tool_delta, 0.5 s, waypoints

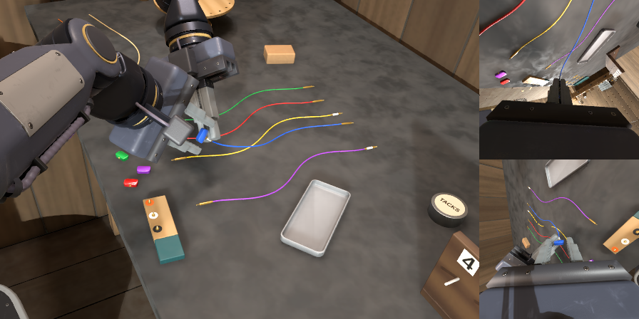R -32 396 500, 50 71 49, -42 69 -59, 30. L -17 413 526, 25 64 -72, 85 -50 -15, 2. Camera 497, 4 66 75, 100 -6 0

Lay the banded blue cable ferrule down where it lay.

R500500501500500497486 L500500501501501501498
